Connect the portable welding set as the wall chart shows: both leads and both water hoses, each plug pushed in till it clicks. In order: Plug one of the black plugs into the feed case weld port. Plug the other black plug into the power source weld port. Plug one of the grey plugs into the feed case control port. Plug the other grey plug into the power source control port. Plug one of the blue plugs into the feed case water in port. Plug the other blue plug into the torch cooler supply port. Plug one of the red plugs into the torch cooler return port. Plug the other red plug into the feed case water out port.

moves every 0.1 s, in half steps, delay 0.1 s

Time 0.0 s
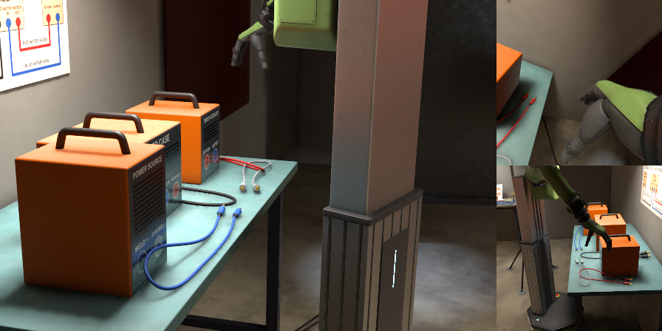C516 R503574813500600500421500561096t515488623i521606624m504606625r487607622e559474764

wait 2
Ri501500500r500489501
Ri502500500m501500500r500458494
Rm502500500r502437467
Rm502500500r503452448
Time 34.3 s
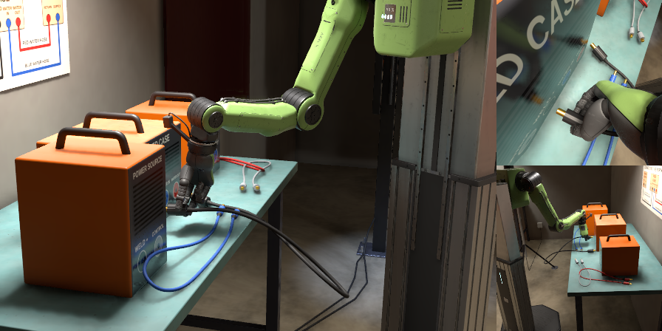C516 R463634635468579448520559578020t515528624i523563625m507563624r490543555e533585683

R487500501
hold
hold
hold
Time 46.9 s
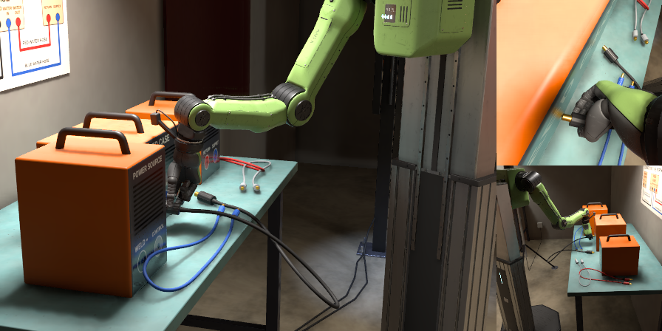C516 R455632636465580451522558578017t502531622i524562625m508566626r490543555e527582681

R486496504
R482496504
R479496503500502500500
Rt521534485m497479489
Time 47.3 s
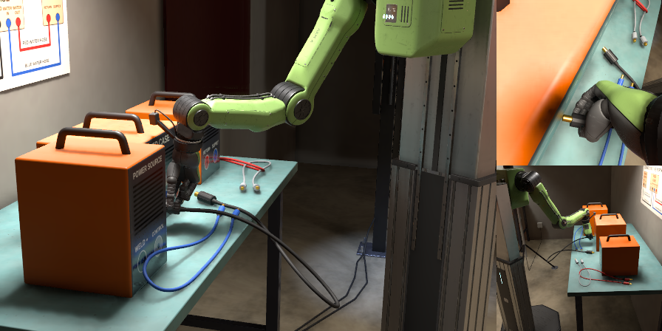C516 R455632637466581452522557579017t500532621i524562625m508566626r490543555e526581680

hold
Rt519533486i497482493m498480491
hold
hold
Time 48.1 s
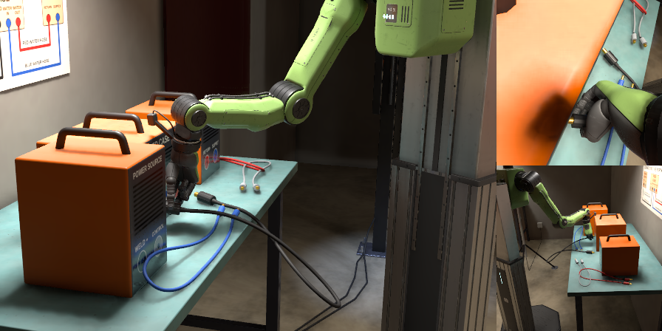C516 R454633638466581453523556580015t496533620i523561625m507566626r490543555e525580680

hold
hold
hold
hold
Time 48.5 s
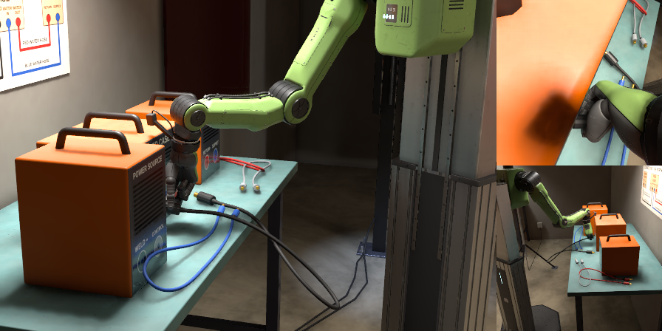C516 R454633638466581453523556580014t495534620i523560625m507566626r490543555e525580680

R474494501499500503500
R470494501
hold
hold
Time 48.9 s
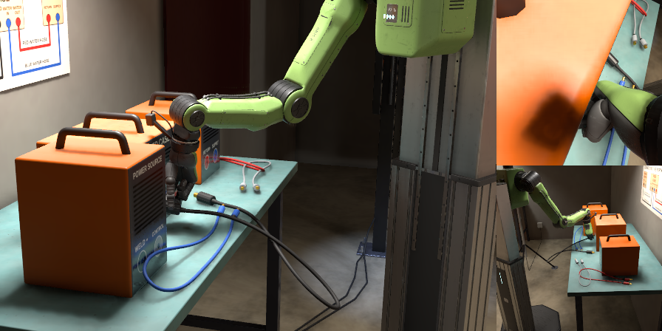C516 R454633638467582453523555580013t494535619i523559624m507566626r490543555e524580680

hold
hold
R471490498499500503500
R466490498
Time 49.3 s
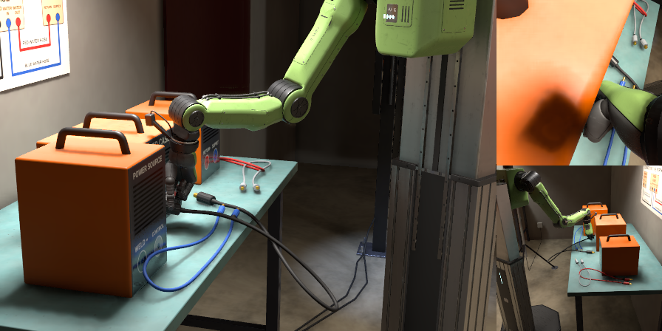C516 R453633638467582453523555580012t493535619i523559624m507566626r490543555e524580680

Rt524530489
R478496499
R485496500
hold
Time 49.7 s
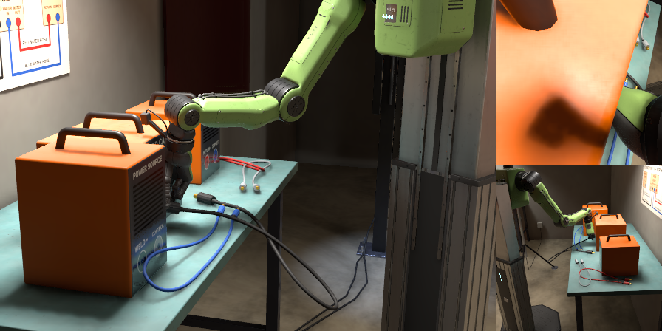C516 R451632638466582454522555581011t493535618i523556624m507566626r490543555e523579679

hold
R478496501
R477496502
R477496502
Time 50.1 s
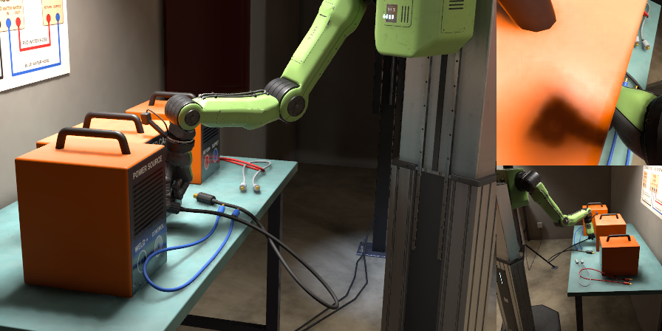C516 R451632638466582454522555581010t493535618i522556623m507566626r490543555e522578679

R475496503499502503500
hold
hold
hold
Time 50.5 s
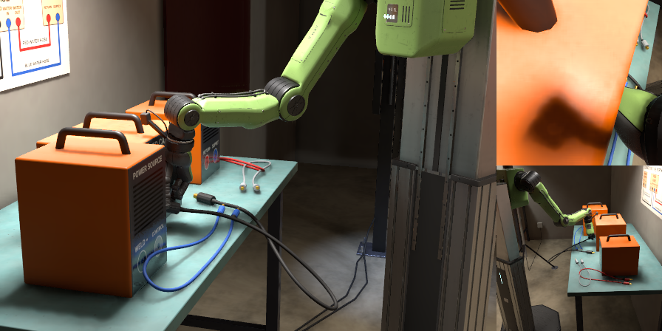C516 R451632638466582454523555580010t492535618i522555623m507565626r490543555e522578679

R487494500
R499496498496500502500
R519500498496498502500
R536502501496498502500
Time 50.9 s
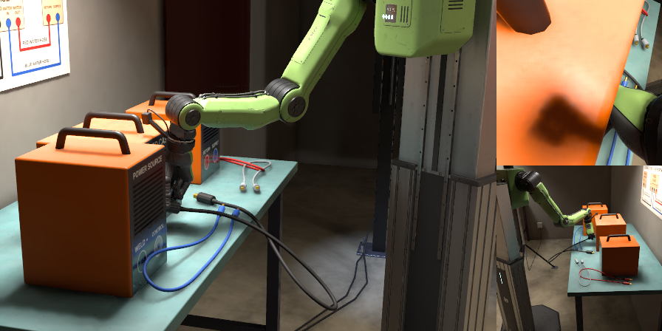C516 R451632638465581453523556580011t493535619i523556624m507565626r490543555e523579680

R534502502
R517500499
hold
Rt519531488m498481491
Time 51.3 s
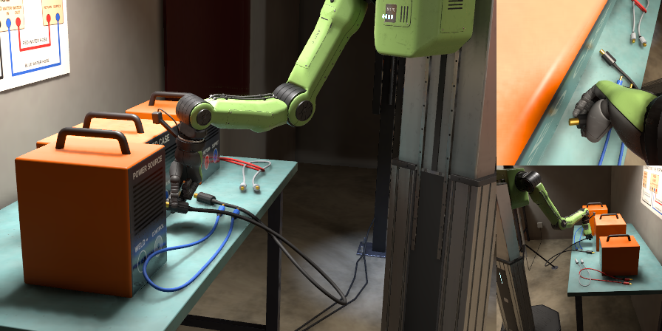C516 R456632638465580452522557579013t496534620i523558624m507566626r490543555e528582682

hold
hold
hold
R496498500
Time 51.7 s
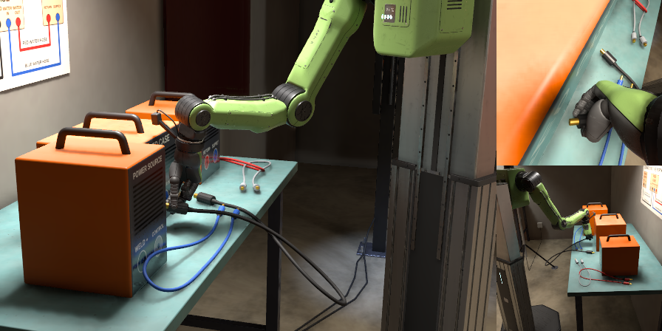C516 R456632638465580452522557579013t496534620i523558624m507566626r490543555e528582682

R487496501502500499500
R484496503t518531488
R486498504502500499500
hold
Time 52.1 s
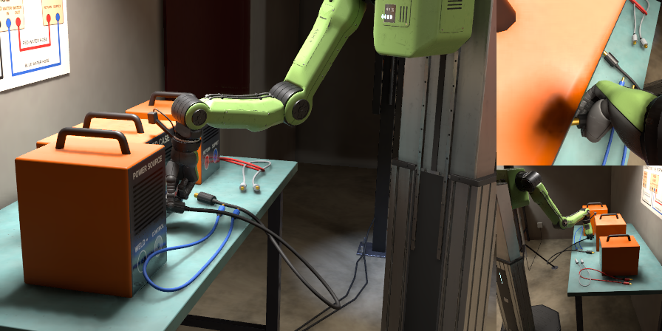C516 R454632639465581453522556580013t496534620i523558624m507566626r490543555e526581682

hold
Rt517531488m498482491
hold
R499500498
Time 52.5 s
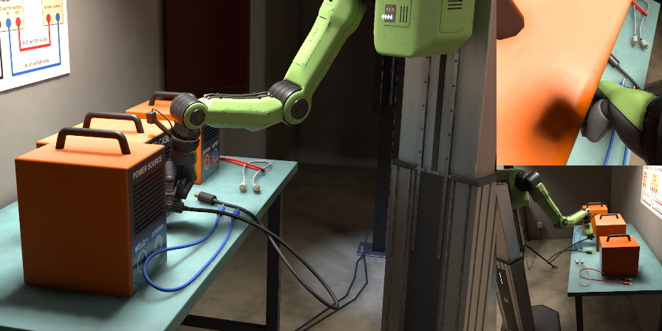C516 R453632639465581453522556580013t495534620i523558624m507566626r490543555e525581681

hold
R497498499t516530488m499481491
R494498501t515529489i498491496m499479490
R492500502
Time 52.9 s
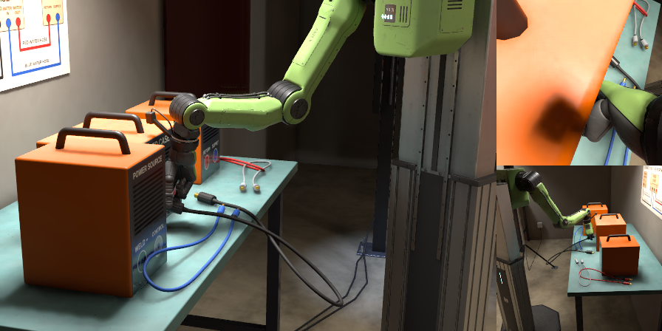C516 R453632639465581453522556580010t495535619i523554623m506567626r490543555e525580681

hold
hold
R499498498500500500500
Rt514529489i499492496
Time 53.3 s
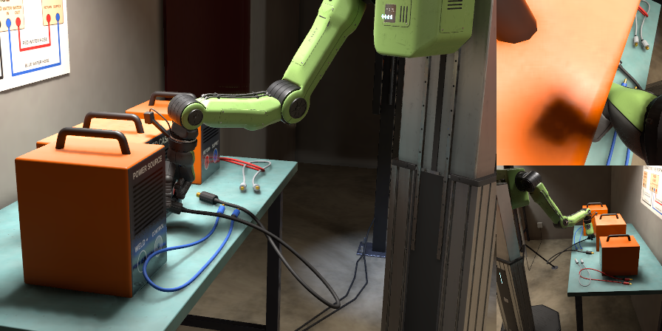C516 R452632639465581453522555580010t495535619i522554623m506567626r490543555e524580681

R497500499
R494500501
R492498502
hold
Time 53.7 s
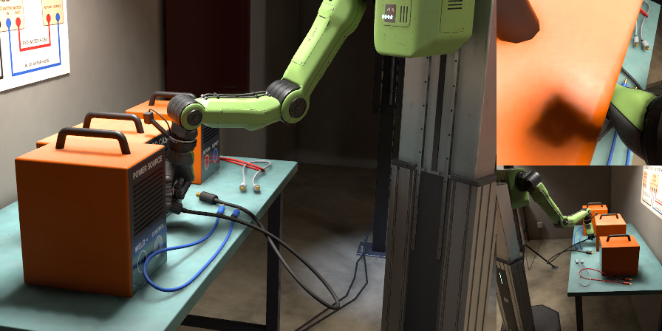C516 R452632640465582454522555580009t493536619i523553622m506567626r490543555e524580681

R493498499500500500500
hold
Rt515527490i499494498
hold
R491498500
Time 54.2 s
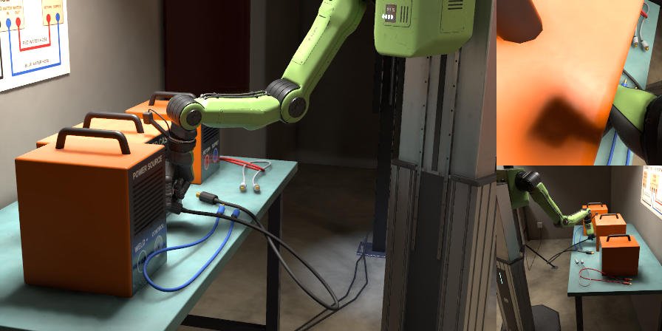C516 R452632640465582454523555581009t493536618i523553622m506567626r490543555e524579681

R487498501
R485496500
R485496500
hold
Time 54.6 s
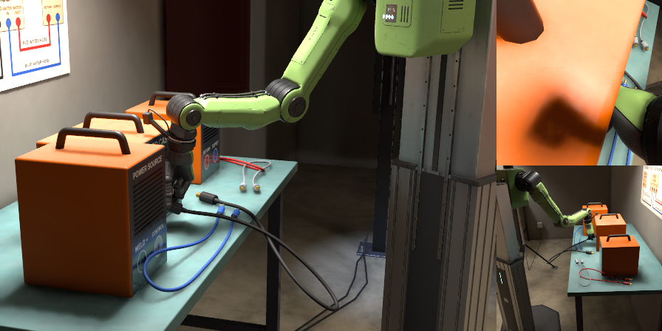C516 R451632640466582454523554581008t492536618i523552622m506567626r490543555e523579681

hold
R481496502501498502500
R477496502
R477496502t525529490i498493496
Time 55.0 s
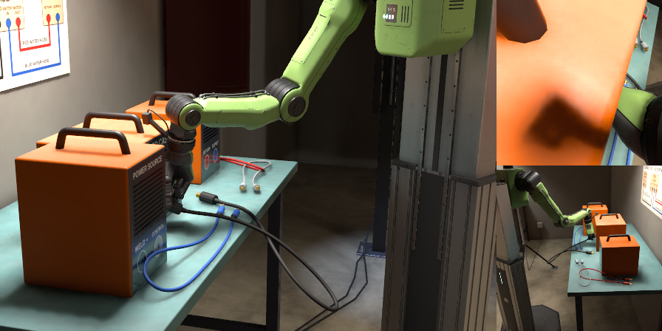C516 R451632640466582455523554581008t492536618i522552622m506567626r490543555e523579681

R477496502499500503500
hold
hold
R489496501
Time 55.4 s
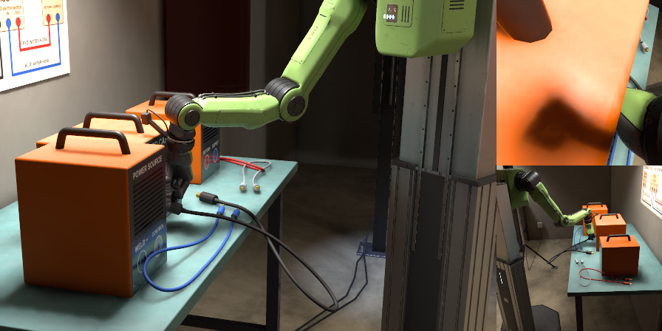C516 R451632640466583455523554581008t492536618i521552621m505567626r490543555e522579680

R502496495496500502500
R517494490495500503500
R533490485494500501500
R529492486496500500500
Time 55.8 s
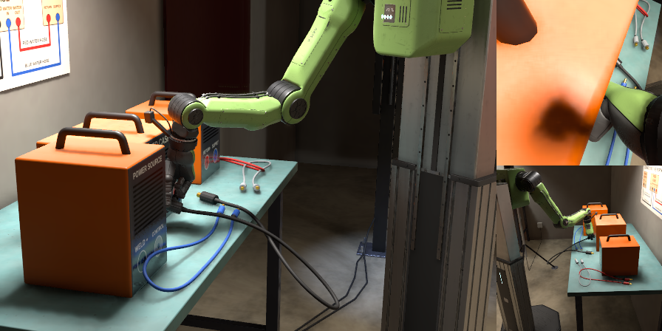C516 R453631639465581453522556580011t496535620i522554622m505567626r490543555e525580681

R515496491t519530488i499489496m500480491
hold
hold
hold
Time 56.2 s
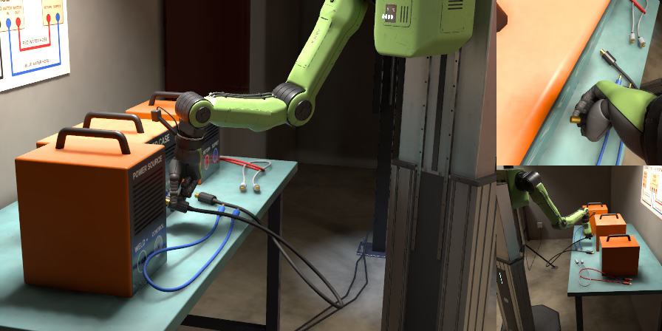C516 R456631637465580452522557579010t496535620i523554623m507567626r490543555e527582682

hold
hold
R496498500t518530488
R488498503502500499500
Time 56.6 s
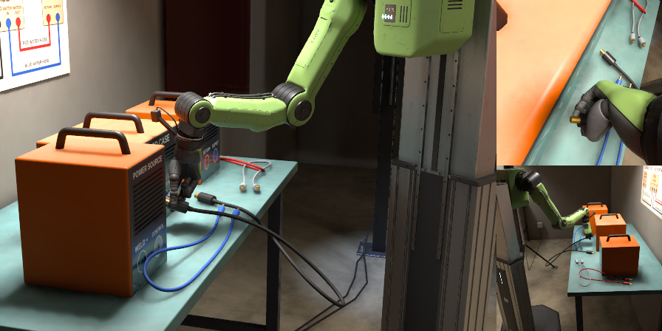C516 R456631637465580452522557579010t496535620i523554623m507567626r490543555e527582681

R484498503
R486498502
R494498501500500500500t517530488
hold
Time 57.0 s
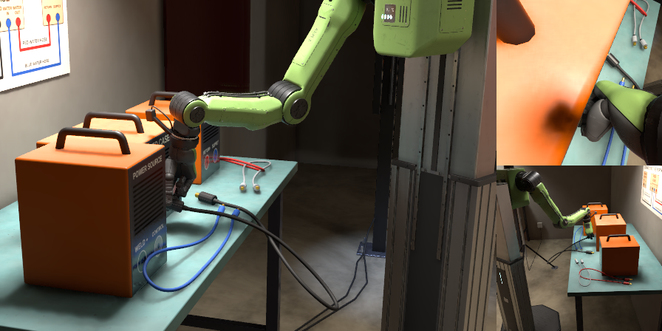C516 R453630638465581453522556580010t496535620i523554623m507567626r490543555e525580681

hold
hold
R496500500
R492500502502500499500
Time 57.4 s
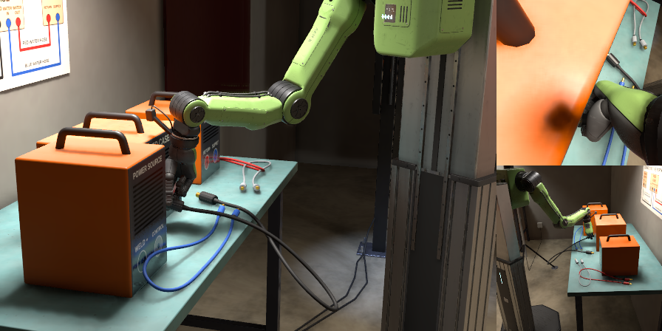C516 R453630638465581453522556580010t496535620i523553623m507567626r490543555e525580681

R492498502t516529488i498491495
hold
hold
hold
